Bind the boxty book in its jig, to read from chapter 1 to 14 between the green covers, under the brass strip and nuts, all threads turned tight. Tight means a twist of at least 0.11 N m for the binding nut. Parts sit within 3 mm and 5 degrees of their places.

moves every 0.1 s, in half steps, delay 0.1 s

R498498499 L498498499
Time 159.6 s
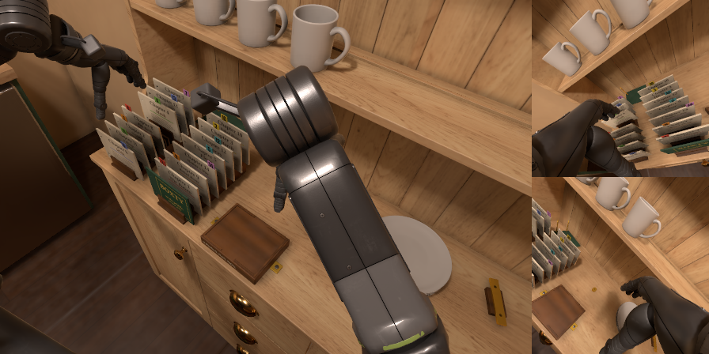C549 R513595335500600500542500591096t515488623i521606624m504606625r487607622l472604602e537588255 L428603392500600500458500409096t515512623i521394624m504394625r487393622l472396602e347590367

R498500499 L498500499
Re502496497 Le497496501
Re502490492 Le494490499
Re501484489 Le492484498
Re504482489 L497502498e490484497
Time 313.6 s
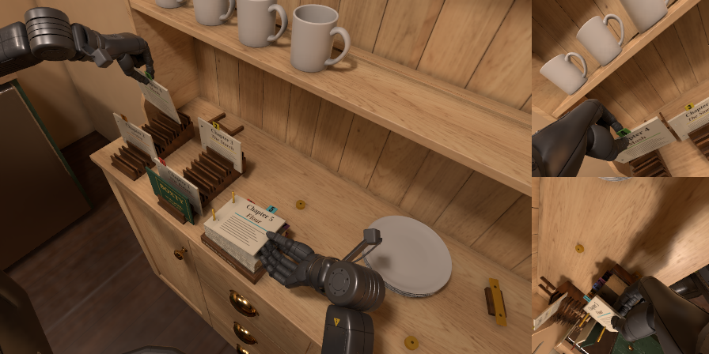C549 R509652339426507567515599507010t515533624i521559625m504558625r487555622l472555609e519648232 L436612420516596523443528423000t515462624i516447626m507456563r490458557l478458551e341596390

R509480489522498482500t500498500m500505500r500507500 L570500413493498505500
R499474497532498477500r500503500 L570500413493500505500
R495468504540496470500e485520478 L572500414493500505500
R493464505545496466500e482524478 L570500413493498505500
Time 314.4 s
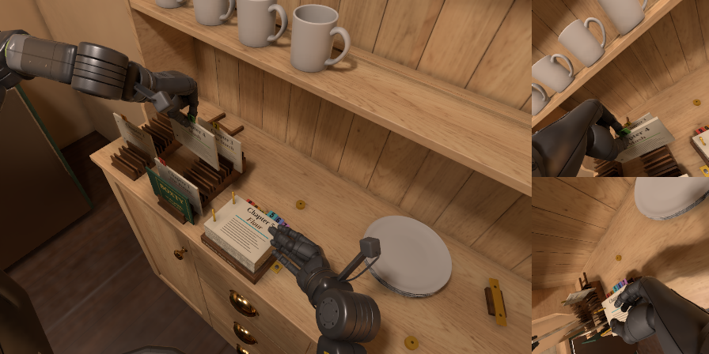C549 R509640339424503565549569554019t515530624i521564625m504564625r487564622l472566610e513655224 L466613384510598514443517420000t515462624i516447626m507455562r490458556l478458551e381582394

R491460508551496462500 L570500413493498505500e609474474
R492462507548498463500 L566500420494500503500e601478468
R490464506545498466500 L558500430496500502500
R491470504537498471500 L547500442496500502500
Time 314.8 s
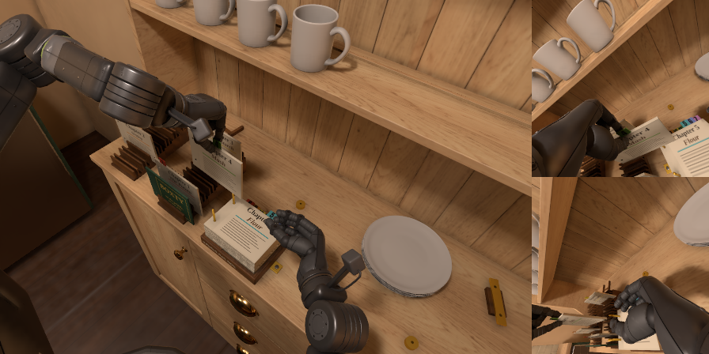C549 R508633341423501564562530573019t515530624i521564625m504564625r487564622l472566610e508661224 L480613367506599510444511418000t515462624i516447626m507455562r490458556l478458551e402577388

R493476505529498477500 L537498452496498502500
R494482503522498482500 L523498467
R495484502517498487500 L511498485498500499500
R496490502512498491500
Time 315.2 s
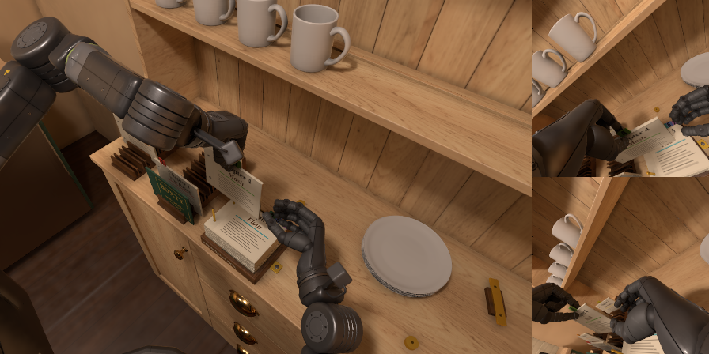C549 R507628342423500563563505577019t515530624i521564625m504564625r487564622l472566610e505664227 L487614358504600508444509417000t515462624i516447626m507455562r490458556l478458551e411577384

R496494502 L497496501
L496496500
hold
hold
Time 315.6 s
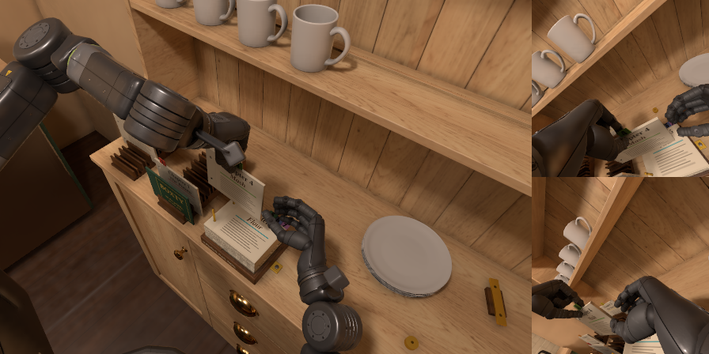C549 R507627342422500563563500578019t515530624i521564625m504564625r487564622l472566610e505665227 L487613358505600507444509418000t515462624i516447626m507455562r490458556l478458551e411577384

hold
L497498501
R495498502 L494498503
hold
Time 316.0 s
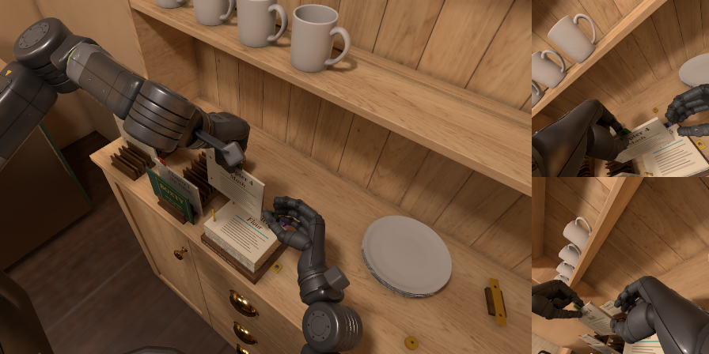C549 R507627342422500563563500578019t515530624i521564625m504564625r487564622l472566610e505665227 L487613358505600508444509418000t515462624i516447626m507455562r490458556l478458551e410577384

hold
hold
R483498509501502503500 L498498499
R470498517499502506500
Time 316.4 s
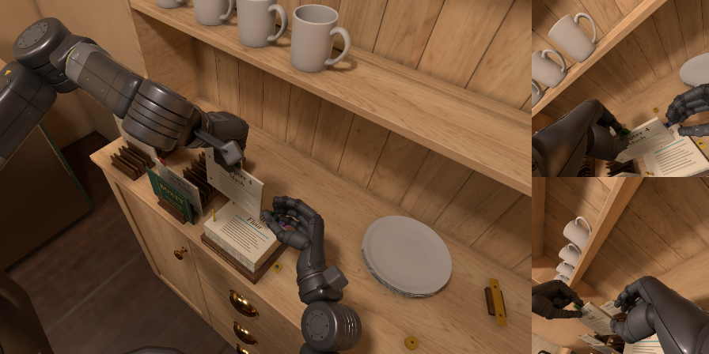C549 R506627343422499563563501578019t515530624i521564625m504564625r487564622l472566610e504665228 L487613358505600508444509418000t515462624i516447626m507455562r490458556l478458551e410577384

R463500520499502506500
R467498518499502506500t500502500i500498500m500497500r500497500l500496500
R477500512498502503500t500504500i500496500m500495500r500495500l500494500 L497500501
R491500504i500496500r500495500l500494500
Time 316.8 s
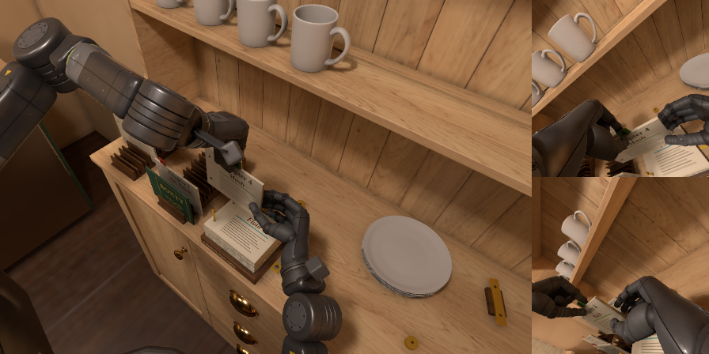C549 R500627347423497564564504577015t515531624i521562625m504562625r487562622l472563610e503666230 L487614358505600507444509418000t515462624i516447626m507455562r490458556l478458551e410577384

R498502499t500504500i500495500m500495500r500495500l501494500 L498502499
Rt500503500i500495500m500495500r500495500l501494500
R498502499t500503500i500495500m500495500r500495500l500494500 L497502498
Rt500503500i500495500m500495500r500494500l500495500 L497502498
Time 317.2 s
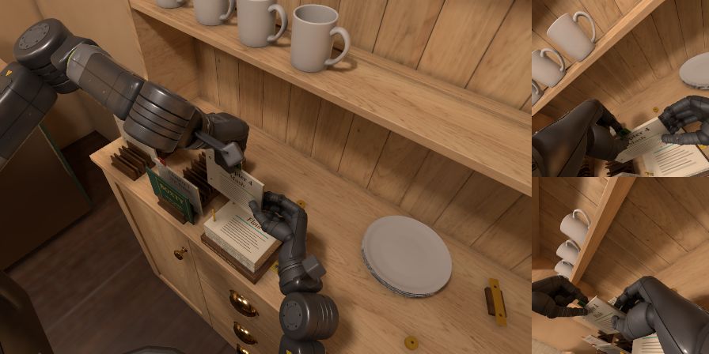C549 R500628347424497564564504576005t515536624i521556625m504556625r487556622l473556610e503666230 L487614358505600508444509418000t515462624i516447626m507455562r490458556l478458551e410577385

R497502501t500503500i500495500m500495500r500495500
Rt500501500i500499500m500499500r500495500l500497500 L498502499t503489496i502510496
R497502498t501506498i500498499m501500499 L498502499t501496499i501503499
R497502498t501512495i499496497m501499498 L498502499t500501500i500499500
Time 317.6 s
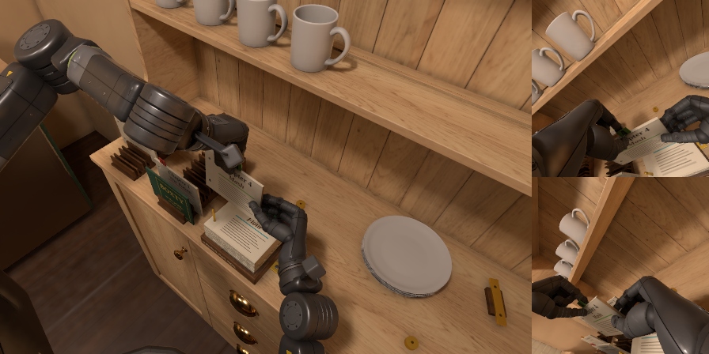C549 R500629347423497564564504577002t515536624i521554626m504553626r487551622l472552610e503666229 L487615358505600508444509418000t515462624i516447626m507455562r490458556l478458551e410578385

Rt501515495i499494497m501497498r501497499 L498502499t500502500i500499500
R497500501t501513496i499493497 L497498501t500503500i500499500
R498500499495500504500i500491497m500496499l500499500 L496482500t500503500i499499500
R501500498490500510500 L492464502t500505500i499494499m500500502r500501501l500501501
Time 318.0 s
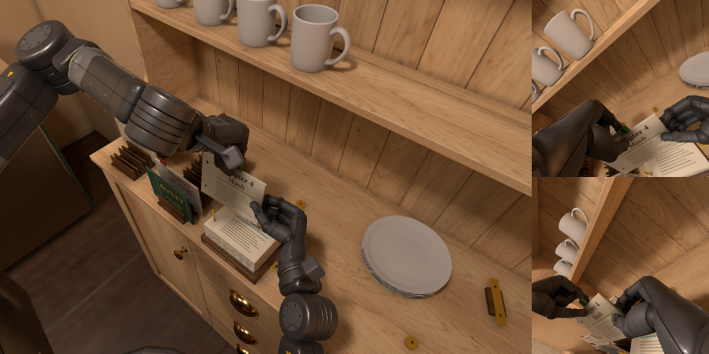C549 R499630347423497564564506577000t516538624i521555625m504553625r488550622l472551610e503666229 L487615358505600507444509418000t515465624i516444626m507455562r490458556l478458551e410578385

R502500497483500513500 L472462521i499493499r500503503e465482510
R502502497478500518500 L449472545t500501500m500501507r500502506l501502505
R502504497474498522500 L444494570m500503506l500501504
R502504497471498527500 L456518581500502500500i500500501m500501507l501502504
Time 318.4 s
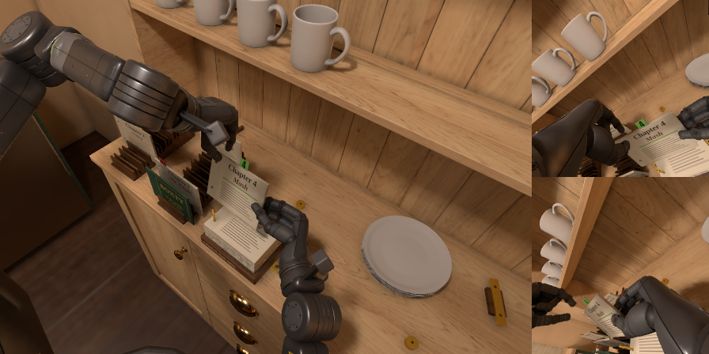C549 R500630346424497564562525575000t516538624i521554625m504552625r488549622l472550610e506663229 L479610366505600508444509418006t515468624i515438625m507456568r490460561l478460555e400577389

R505508496465498533500 L473536588500504500500i500501500m499499504r500500502l501502503
R506512494458498538500 L485542588500506500500m499499504r500500502l501501503
R508514491454498541500 L490544586500506500500r500500502e448536519
R509514489453498542500 L489546588r500500502e450534515
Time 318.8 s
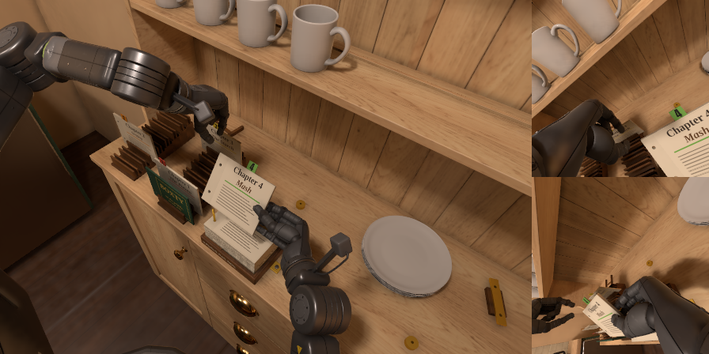C549 R502633345424495565550560563000t516538624i521554625m504552625r488549622l472550610e512658229 L476618385505600507441508420005t515467624i516439625m506456573r490460564l479462558e387585394

R508518491453498542500 L489544588500504500500m500500501r500500502l500500501e451534514
R507518492453498542500 L488544585500504500500r500500502e462536511
R507520492454498541500 L489540581501504498500l500499501e464530507
R506522494458496538500 L492538571501504498500e472526505
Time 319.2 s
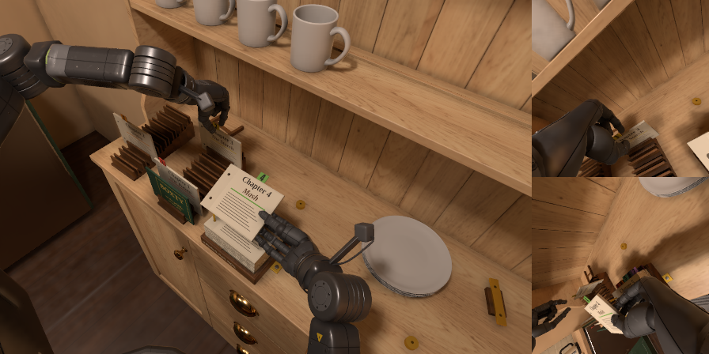C549 R504638344425494566525589537001t516537624i521554625m504552625r488549622l472550610e516652233 L474628403505600507439508422005t515467624i516439625m506456574r490460566l479461559e379592397

R506518494463498532500 L493528553e483518506
R504512493471498527500 L495516534501502498500
R502510492480498519500t500514495i499492497m500498499 L497506514
R500506496487498511500
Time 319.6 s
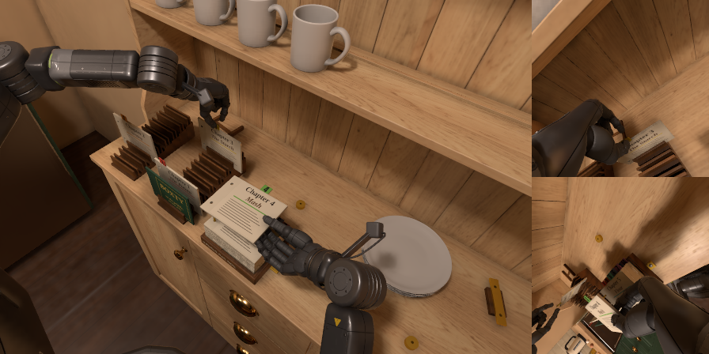C549 R505641343425493566506598517001t516537624i521554625m504552625r488549622l472550610e518649236 L473633412506600507437509423005t515467624i516439625m506456574r490460566l479461559e376595397

R499502497493500505500
hold
hold
hold
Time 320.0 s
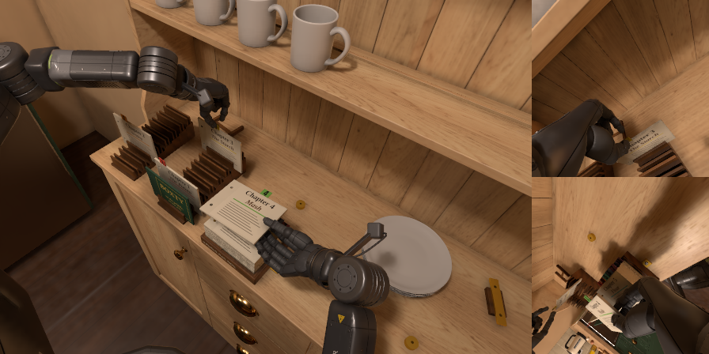C549 R505642343425494566504599513001t516537624i521554625m504552625r488549622l472550610e518649237 L473633412506600507437509423005t515467624i516439625m506456574r490460566l479461559e376595397

hold
hold
R502496497 L500496496
hold
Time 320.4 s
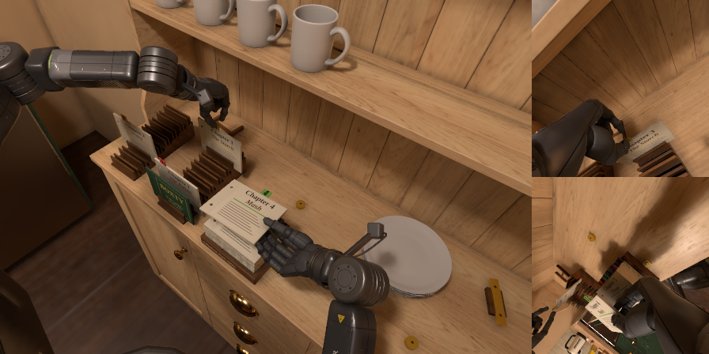C549 R505642342425494566504599513001t516537624i521554625m504552625r488549622l472550610e518649237 L473632412506600507437509423005t515467624i516439625m506456574r490460566l479461559e376595397

hold
hold
R498506499504500500500 L501512498
R500514500509502500500 L501528498
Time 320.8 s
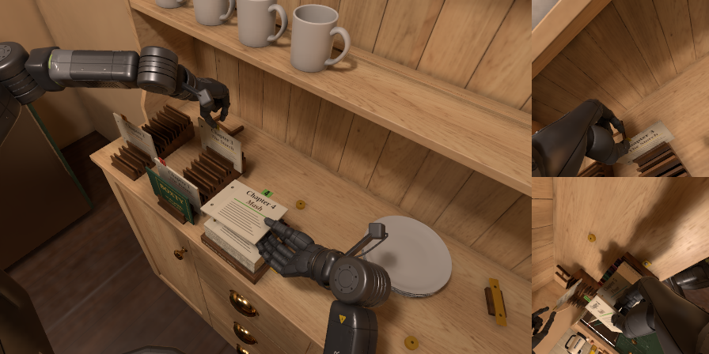C549 R505642342425493566504599515001t516537624i521554625m504552625r488549622l472550610e518649236 L473633412506600507437509423005t515467624i516439625m506456574r490460566l479461559e376595397

R499518497 L498536499501500503500
R498516499 L498534499
R498516499 L499520497
R498516499 Lt500498500i500502500
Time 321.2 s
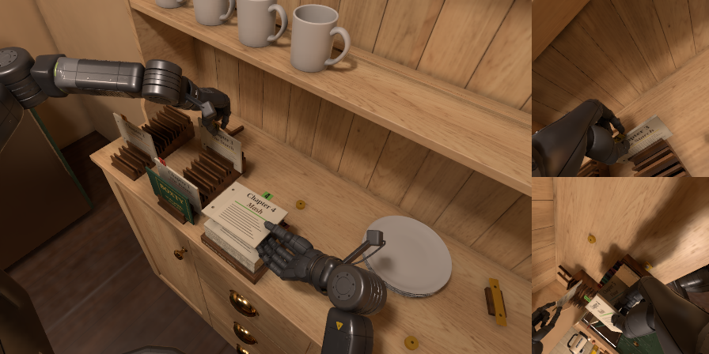C549 R505646343426491567504598517001t516537624i521554625m504552625r488549622l472550610e517651235 L473640412505600507437508423005t515467624i516439625m506456574r490460566l479461559e376597397

R498516499 Lt500496500i500504500
R498514499 L498496499
R498510499 Lt500496500i500504500
Lt500497500i500504500
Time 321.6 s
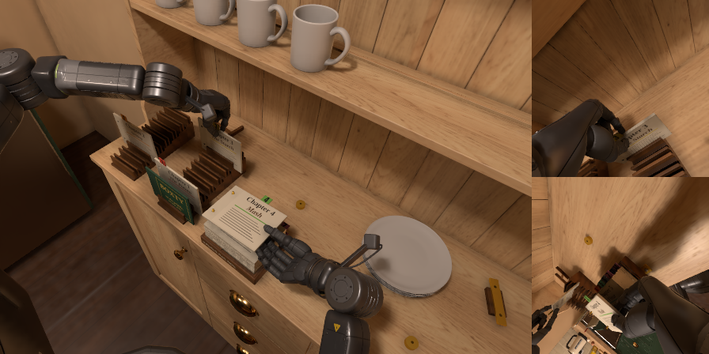C549 R505649343426491567504598517001t516537624i521554625m504552625r488549622l472550610e515653235 L473640412505600507437509423000t515463624i516442625m506456574r490460566l479461559e376598397

Lt500497500i500504500
Lt500496500i500505500
Lt501498499i501503499
Lt501493497i501508496m500500498r500500498l500500498
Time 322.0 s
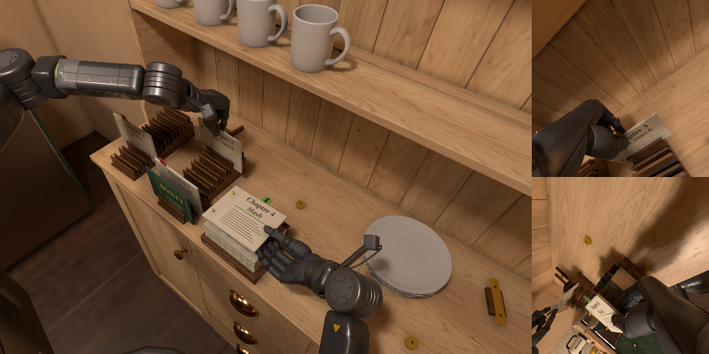C549 R505649343426491567504598517001t516537624i521554625m504552625r488549622l472550610e515653235 L473640412505600507437509423000t515462625i516445626m506456574r490460566l479461559e376598397

R498498499501500498500 L499496497t502487495i503513494m500500497r500500497
R497498498497500494500 L499478497m500500497l501500497
R497498498493500489500 L499456497m500500497r500500497
R495498497490500485500t499514495i500493498m500499500 L499436497i501512495m500500497r500500497l501499498
